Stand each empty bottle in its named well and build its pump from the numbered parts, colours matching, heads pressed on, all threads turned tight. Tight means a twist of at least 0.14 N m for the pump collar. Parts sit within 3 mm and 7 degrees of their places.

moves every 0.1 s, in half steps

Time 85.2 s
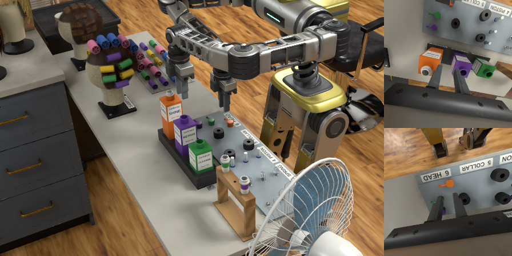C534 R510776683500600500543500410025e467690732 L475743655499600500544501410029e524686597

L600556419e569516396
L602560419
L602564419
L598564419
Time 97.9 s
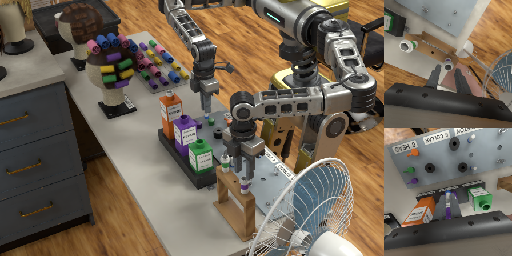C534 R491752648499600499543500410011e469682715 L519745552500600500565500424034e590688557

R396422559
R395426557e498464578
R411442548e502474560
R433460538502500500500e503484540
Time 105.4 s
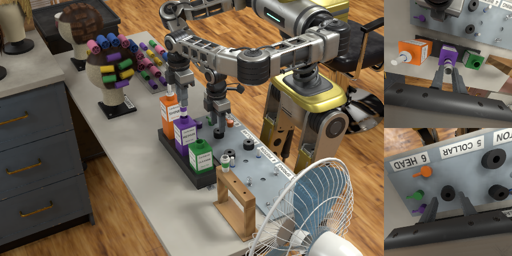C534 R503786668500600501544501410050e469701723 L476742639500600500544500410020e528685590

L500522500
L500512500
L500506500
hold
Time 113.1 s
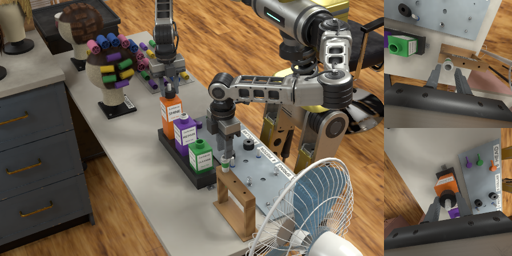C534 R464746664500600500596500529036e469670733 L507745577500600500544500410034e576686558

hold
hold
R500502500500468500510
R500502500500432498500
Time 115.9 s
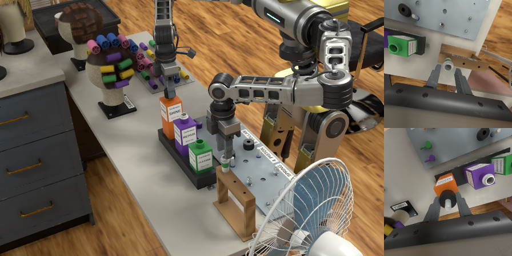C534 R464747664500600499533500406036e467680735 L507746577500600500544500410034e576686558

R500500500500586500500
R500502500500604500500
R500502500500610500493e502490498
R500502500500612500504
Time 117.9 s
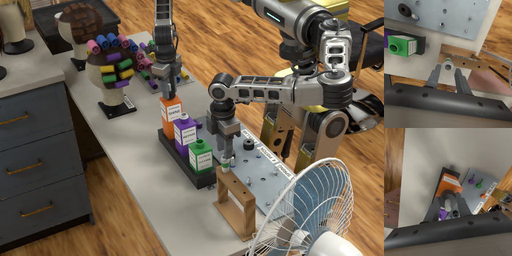C534 R464747664500600500551500586036e468672733 L507746577500600500544500410034e576686558

R500500500500588500500e502490496
R500500500500564500500
R500500500500534500500
R500500500500512500500
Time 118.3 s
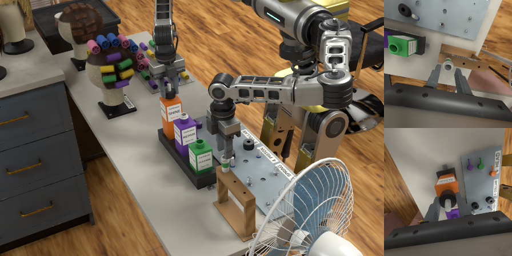C534 R464747664500600500591500542036e468671733 L507746577500600500544500410034e576686558

hold
hold
R500500500500468500510
R500500500500436500500
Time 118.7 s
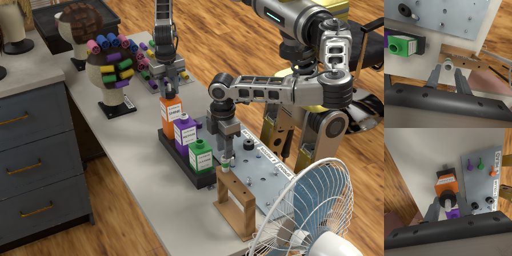C534 R464747664500600500587500549046e468671733 L507746577500600500544500410034e576686558

R500500500500412500500
R500502500500396500500
R500502500500390500500e500504500
R500500500500388500500
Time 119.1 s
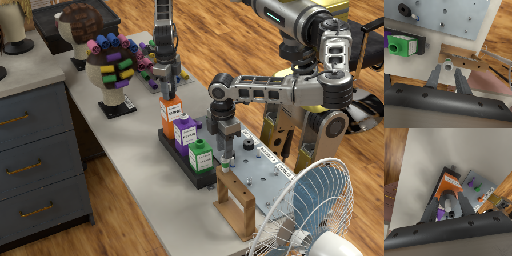C534 R464747664500600500532500595046e468673733 L507746577500600500544500410034e576686558

R500498500500388500500
R500500500500388500500
R500500500500390500500
R500500500500390500500
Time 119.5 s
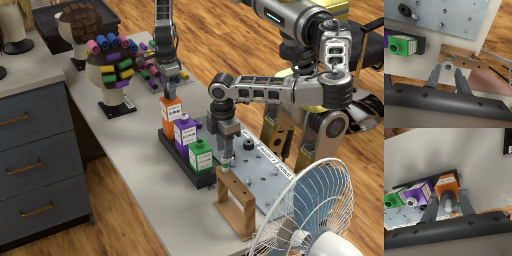C534 R464747664500600500451500587046e468675734 L507746577500600500544500410034e576686558

R500500500500388500500e500500500
R500500500500388500500
R500500500500388500500
R500500500500388500500
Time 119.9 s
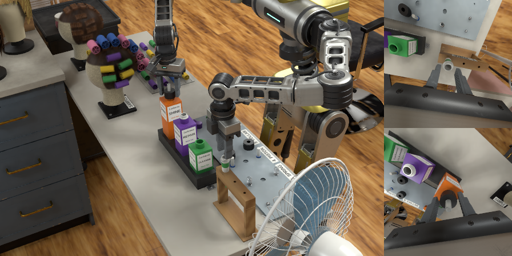C534 R464747664500600500402500521046e468676734 L507746577500600500544500410034e576686558

R500502500500388500500
R500500500500390500500
R500500500500390500500e500500500
R500500500500388500500
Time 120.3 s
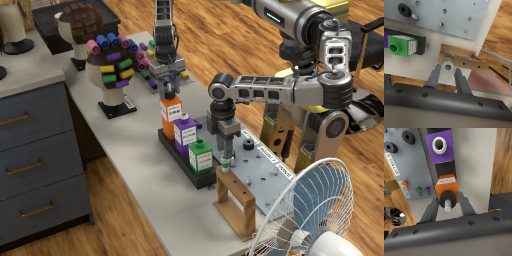C534 R464747664500600500419499442046e467678735 L507746577500600500544500410034e576686558

R500500500500388500500
R500500500502388500500
R500500500502388498500
R500500500500392498500
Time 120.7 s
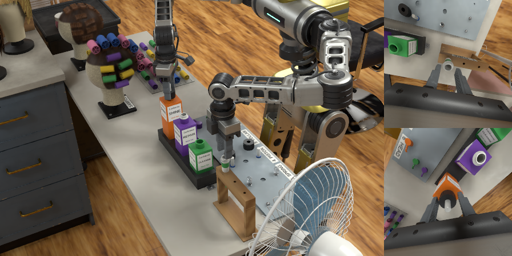C534 R464747664500600500490500401046e467679735 L507746577500600500544500410034e576686558

R500500500500412500500e500500502
R500500500500442500485
R500500498500496500500
R500500500500550500500
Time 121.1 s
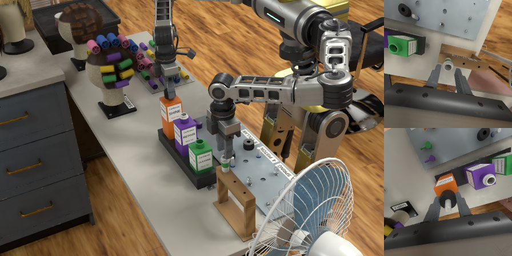C534 R464747664500600500532500405036e467679735 L507746577500600500544500410034e576686558

R500500500500586500500
R500500500500604500494e500494498
R500500500500610500500
R500500500500612500500
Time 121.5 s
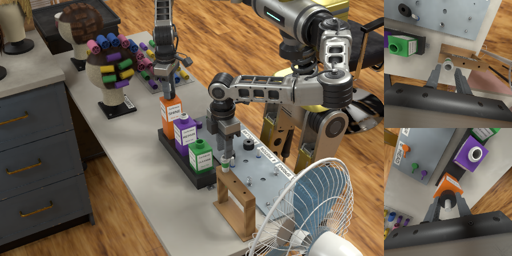C534 R464747664500600500458500409036e467679735 L507745577500600500544500410034e576685558

R500502500500612500500e502490498
R500500500500612502500
R500500500500610502500
R500500500500610500500
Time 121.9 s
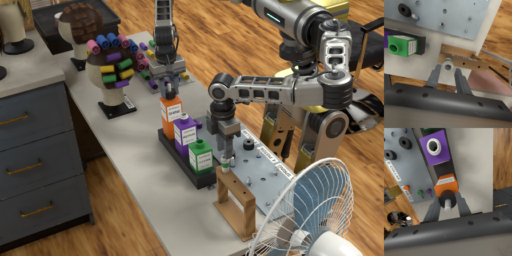C534 R464747664500600500408500460036e467677734 L507746577500600500544500410034e576686558

R500500500500612500500
R500500500500612500500
R500500500500612500500e502488498
R500500500500612500500
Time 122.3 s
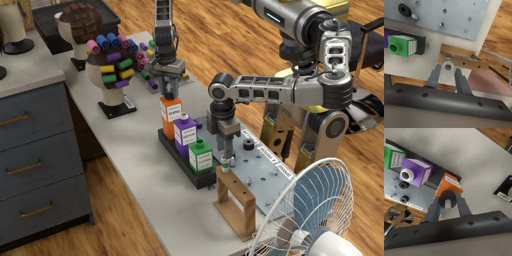C534 R464747664500600500414500551036e468676734 L507746577500600500544500410034e576686558

R500500500500612500500
R500500500500612500500
R500500500500612500500
R500500500500612500500
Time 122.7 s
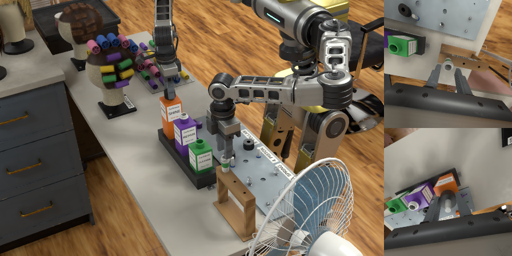C534 R464748664500600500480500598036e468675734 L507746577500600500544500410034e576686558

R500500500500612500500e502488496
R500500500500612500500
R500500500500612500500
R500500500500608500500
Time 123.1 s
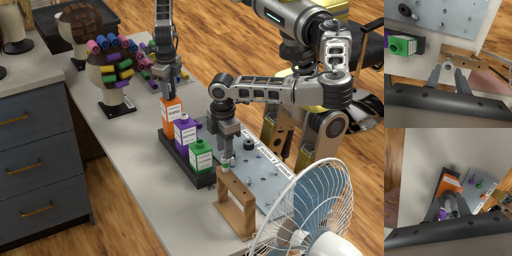C534 R464748664500600500559500581037e468673733 L507746577500600500544500410034e576686558

R500500500500592500500
R500500498500568500500
R500500498500538500500
hold
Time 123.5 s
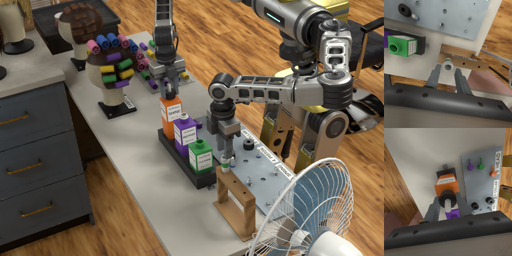C534 R464748664500600500590500543037e468672733 L507746577500600500544500410034e576686558

R500500500500504500500
hold
R500500500500502500514 L500502500
L500514500
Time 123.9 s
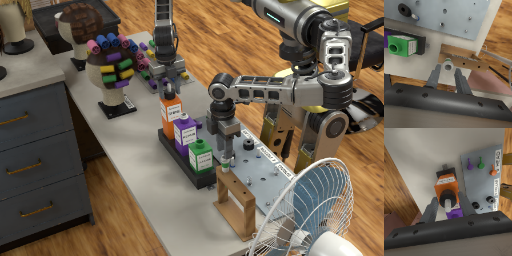C534 R464748664500600500591500542050e468672733 L507746577500600500544500410034e576686558

R500498500 L500526500502500500500
R500496500 L500524500
R500492500 L500514500500500500483
R500480502 L500506500
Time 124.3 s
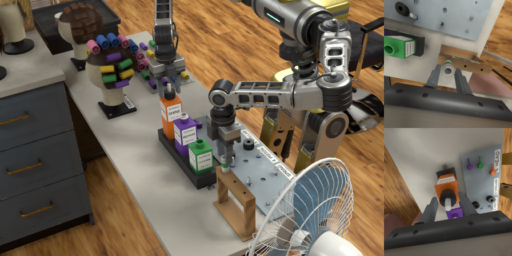C534 R464746664500600500591500541050e468671733 L507750577500600500544500410034e576688558

R500466500
R508470496500490500500
R518482490500478500500 L500496500
R537502477502454500500e501492474 L500478500
